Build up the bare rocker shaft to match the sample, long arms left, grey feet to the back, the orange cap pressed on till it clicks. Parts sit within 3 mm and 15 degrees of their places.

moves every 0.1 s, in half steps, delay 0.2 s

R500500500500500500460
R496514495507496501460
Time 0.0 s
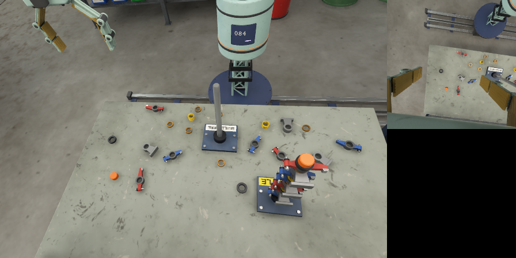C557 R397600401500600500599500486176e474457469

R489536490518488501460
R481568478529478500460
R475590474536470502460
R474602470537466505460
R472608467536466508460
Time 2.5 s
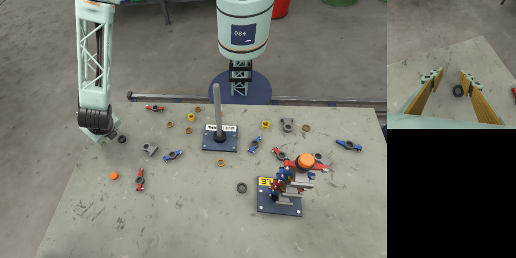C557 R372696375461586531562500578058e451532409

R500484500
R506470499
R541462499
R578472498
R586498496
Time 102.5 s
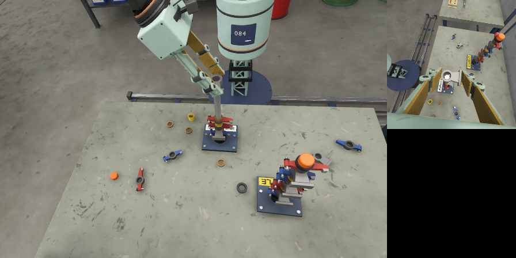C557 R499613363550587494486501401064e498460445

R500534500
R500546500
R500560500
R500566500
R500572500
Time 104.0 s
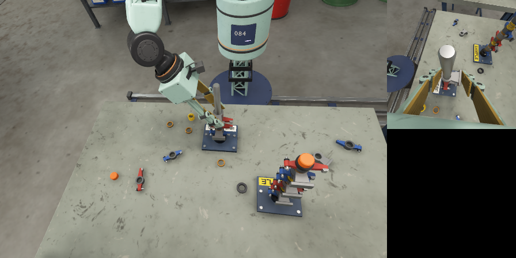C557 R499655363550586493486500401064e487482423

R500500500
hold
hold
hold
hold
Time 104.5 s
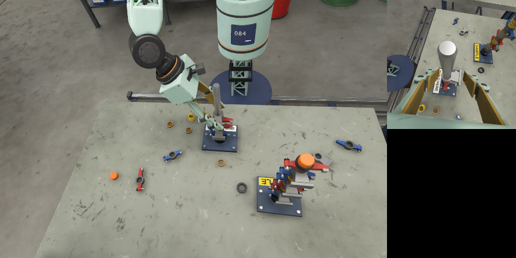C557 R499656363550587493486500401083e486482423

hold
R488486503
R474472505
R451462509
R432468511500498500475
R416490518500486500500
R409518527502474499500
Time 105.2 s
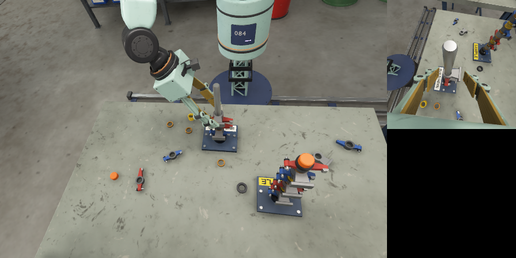C557 R490650365549587493486500401083e483479428

R422556531502464499500
R439584534503456501500
R457602532502452504500
R466608531502452504500
R473608532502452504500
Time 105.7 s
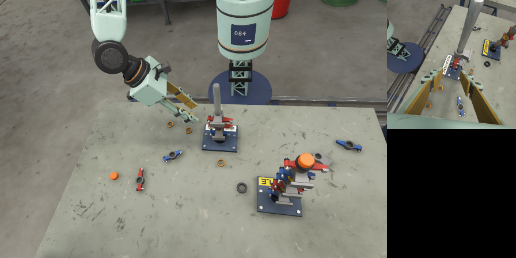C557 R473661372550586507515500401058e469496421

R476606529500454504500
R482594523500460504500
R485578520500466504500
R491558515500476504500
R494538511500484504500
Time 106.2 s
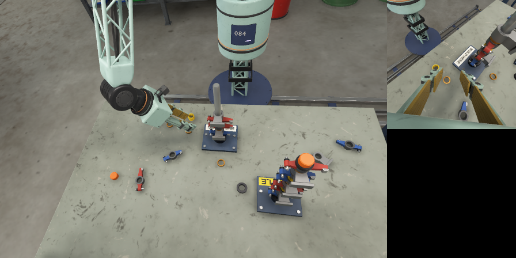C557 R466687379544586526551499414058e464517409

R498518505500490504500
hold
hold
hold
R500518500
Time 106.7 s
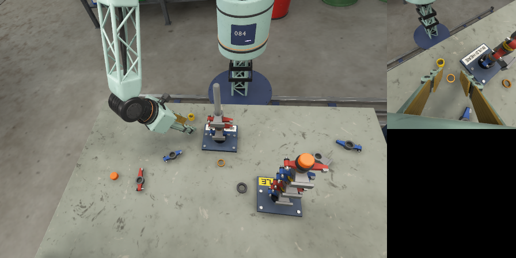C557 R465694381540586530560500420058e464520407

R500534500
R500538500
R499522498
R499510498
hold
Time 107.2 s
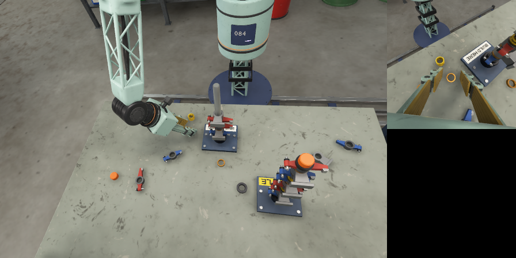C557 R465700381540586531560501420058e463525405

hold
R500498500498500501460
R500500500500500500460
R501500502500500500460
hold
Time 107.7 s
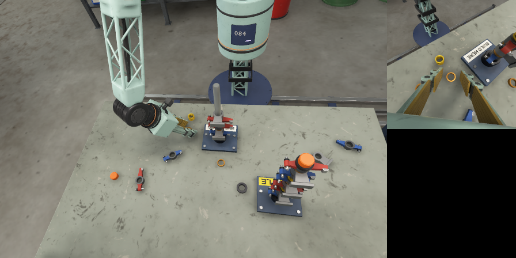C557 R465700381540587530560500420058e463525405

R500500500500500500460
R499500498500500500466
R500500500
hold
hold
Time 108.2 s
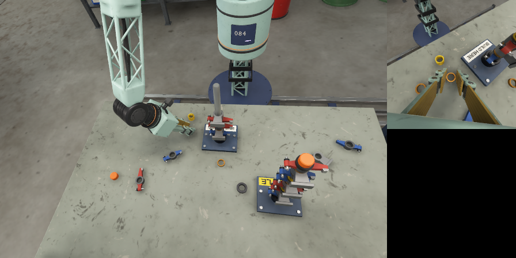C557 R465700381540587530560500420031e463525405

hold
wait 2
R500484500
R500466500
R500442500
R502426499
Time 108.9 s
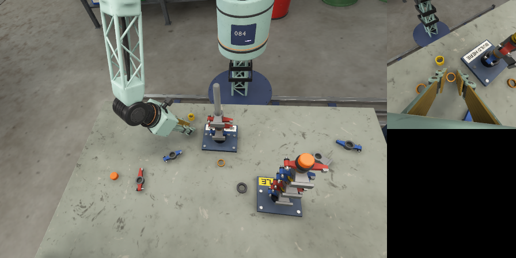C557 R465697381540587530560500420031e464522406

R509410500501500497500
R518402501
R529398500502498495500
R539400498504498494500
R550406493
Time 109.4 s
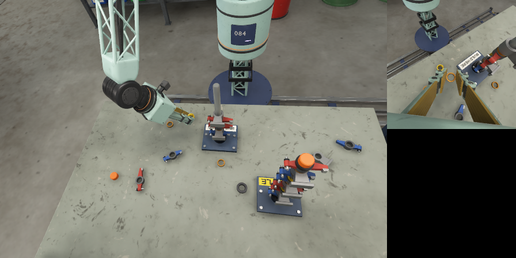C557 R468674381539587529560499420031e471504413

R555412486505502496500
R545412473505506498500
R529408461504510498500
R514406452501514497500
R506406454501516497500
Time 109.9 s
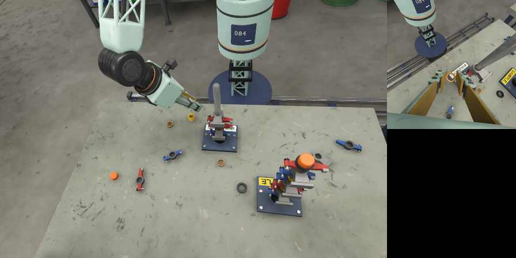C557 R479650376540587529557501418031e483488419

R505404458498518496500
R511402462498516496500
R518400468498514496500
R526404471499514498500
R541412479501514497500
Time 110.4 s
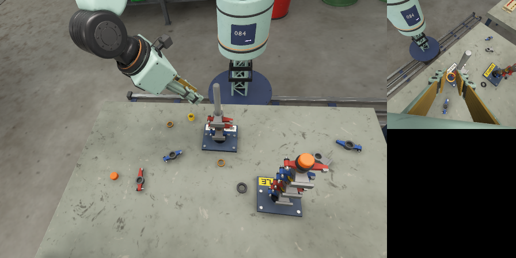C557 R483622365544587522544500410031e489477428

R557424490500512496500
R563456504500508496500
R563486518501504497500
R550504519
R533506514
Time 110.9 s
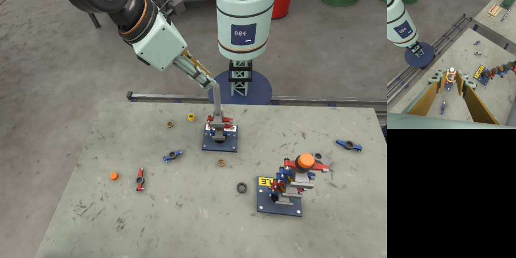C557 R497610365546587518538499407031e499466435

R514504507
R505502502502500499500
hold
hold
R500508500
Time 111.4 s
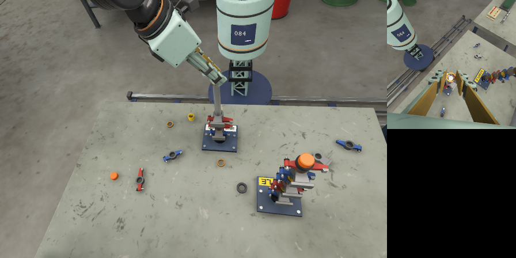C557 R500610367546587519538500407031e501465436

R500514500
R499518498
R499518498
R500522500
R501528502
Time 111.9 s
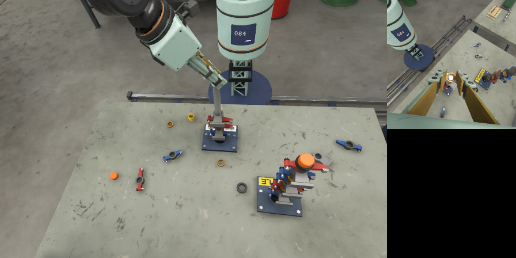C557 R500614367546587519538500407031e500467434

R500536500
R500548500
R500564500
R500578500
R500584500498502501500
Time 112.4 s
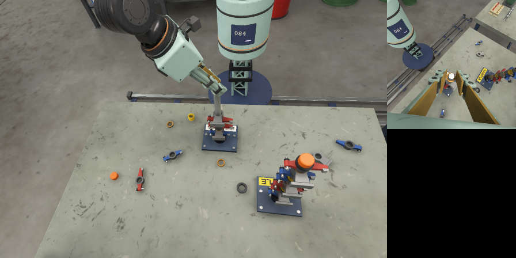C557 R500625367546586520538500407031e497472429

R500584500
R500576500
R500570500
R500552500
R500536500
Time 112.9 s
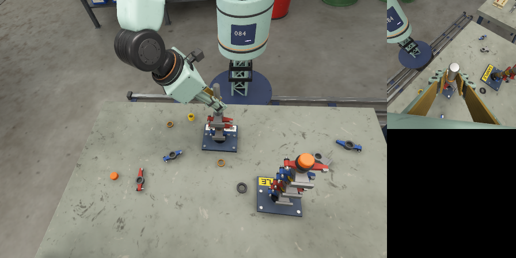C557 R500646367547586519537500407031e493483419

R500518500
R500508500499500503527
hold
hold
R500502500500500500500
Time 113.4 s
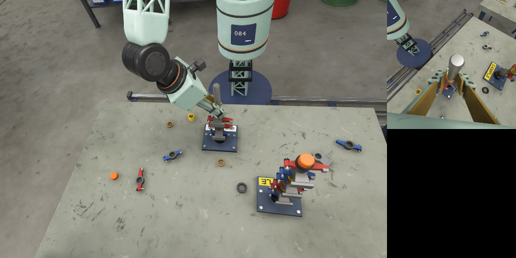C557 R500651367546587519537500407031e492485417

hold
R500500500
hold
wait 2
R489486496
R476472491
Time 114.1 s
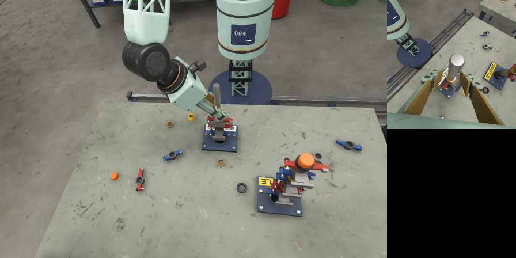C557 R500651367546587519537500407058e492485417

R453464484
R435466477
R414484469
R403508465500496500500
R404544466
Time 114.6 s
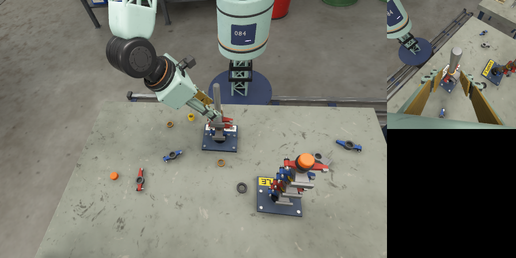C557 R487643362546587518537500407058e486486419

R413570471500494500500
R424588477500494500500
R434598479500494500500
R440602483499494503500
R441604487497494503500
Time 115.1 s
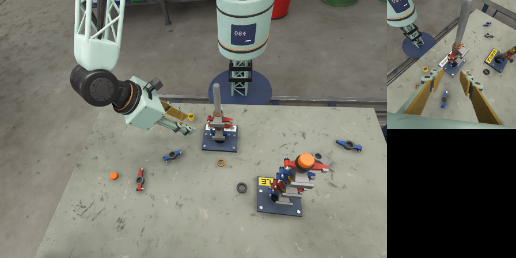C557 R465660354547586522542501409058e471508410

R446604487497494503500
R449604488497496503500
R455594487497496503500
R461576491495496504500
R473554493
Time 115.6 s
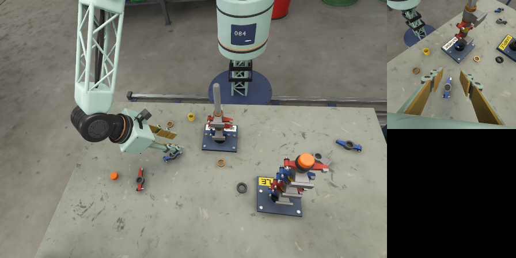C557 R452686351546585525547501412058e460534402

R483538497
R493520499497500503500
hold
hold
R500516500
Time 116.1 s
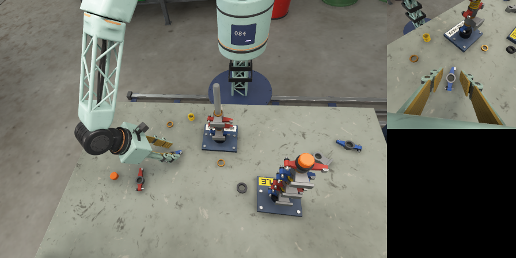C557 R447695350545586524548500412058e458541401

R499532498501502502500
R499534498500504500500
R500520500
R500510500498500501500
R500504500
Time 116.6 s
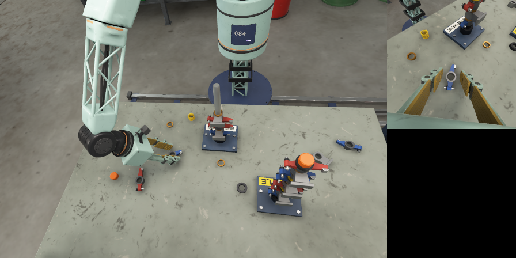C557 R447700350545586524547500412058e457545400

hold
R500498500500500500460
R500500500500500500460
R500500500500500500460
R500500500500500500460
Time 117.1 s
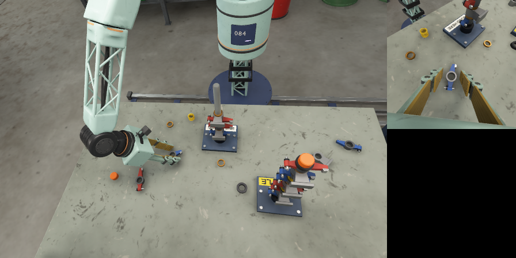C557 R447700350544587523547500412058e457545400

R500500500500500500460
R500500500500500500490
R500500500500500500490
R500500500500500500490
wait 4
R500486500
R500466500
R500440500
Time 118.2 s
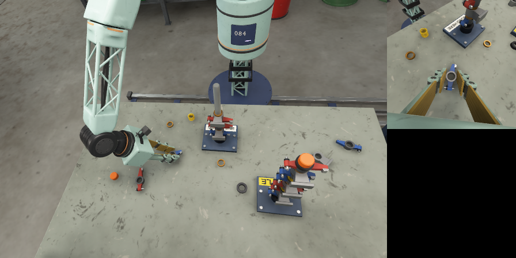C557 R447700350544587523547500412034e457544400

R502422499
R508402499502504499500
R515390500502508499500
R526386499502512499500
R532386499501516497500
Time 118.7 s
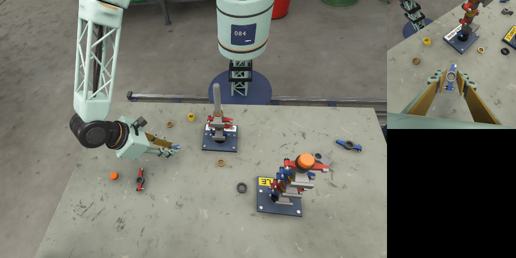C557 R448682350544587522545500411034e461527405

R540390497503518497500
R543390498503520497500
R548392500503522497500
R549392502501524497500
R552392503501526497500
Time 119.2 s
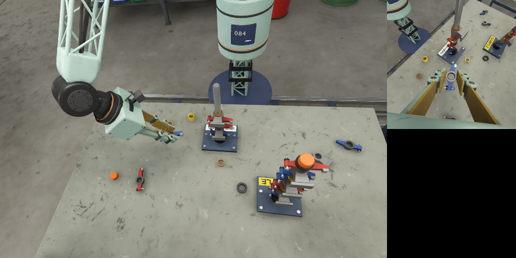C557 R458653349546588514530500405034e470502415

R554394502503524497500
R556396503502524495500
R559398504500524496500
R566402510500524496500
R571410516500524496500
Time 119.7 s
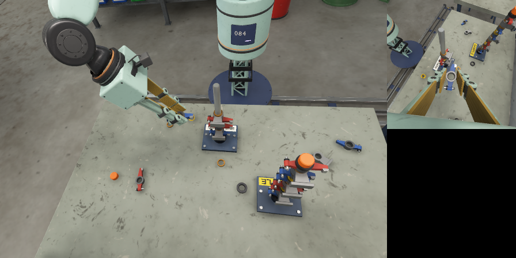C557 R472626350548588504507500400034e482478429

R579430535502522495500
R583452553500516496500
R576482556500510496500
R560502552503504497500
R540514539504500498500
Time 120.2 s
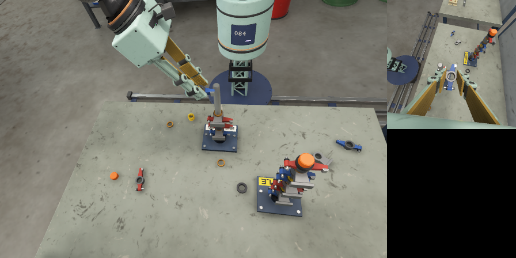C557 R492608359549587493488498401034e497459446

R526512528504500498500
R513506514
hold
hold
hold
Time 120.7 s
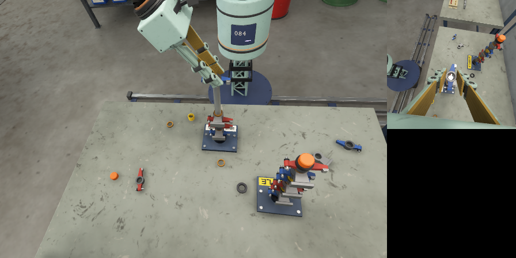C557 R500610367550587493486500401034e500457449

R499506498
R499512498
R500518500500502500500
R501518502
R500522500
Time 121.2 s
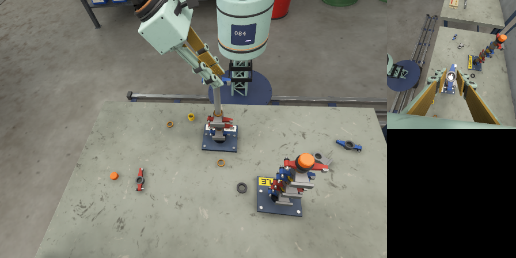C557 R500612367550586493486500401034e499458447

R500526500
R500536500
R500546500
R500560500
R500572500
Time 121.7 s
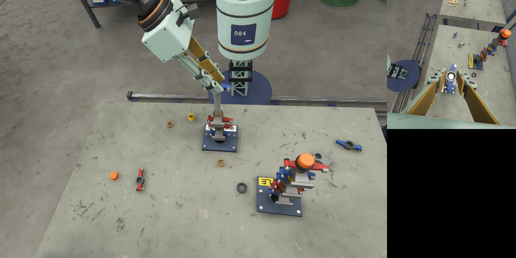C557 R500619367550586493485500401034e496461443

R500574500
R500574500
R500572500
R500568500
R500552500
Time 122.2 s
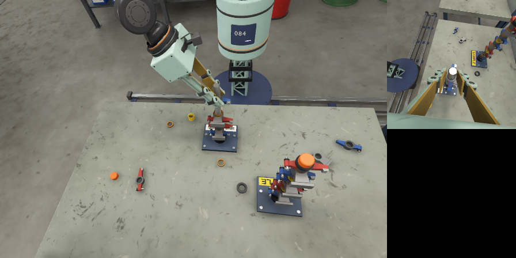C557 R500640367550586493486501401034e490471433

R500534500
R500516500
R500508500499500503523
hold
hold
